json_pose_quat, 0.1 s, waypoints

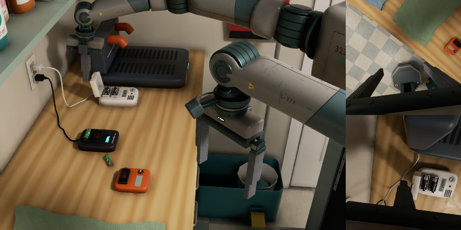R 449 -880 98, 8 -7 -99, -73 67 -10, 0. L 576 -26 279, 0 0 -100, 0 -100 0, 128. Camera 1067 396 867, -52 -64 -57, -77 64 0
{"right": {"position": [0.449, -0.880, 0.098], "rotation": [0.023, -0.401, 0.915, -0.047], "gripper": 0.000}, "left": {"position": [0.576, -0.026, 0.279], "rotation": [0.001, -1.000, -0.001, 0.001], "gripper": 0.128}}

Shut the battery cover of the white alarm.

{"right": {"position": [0.449, -0.879, 0.098], "rotation": [0.017, -0.400, 0.915, -0.043]}, "left": {"rotation": [0.000, -1.000, -0.001, 0.001]}}
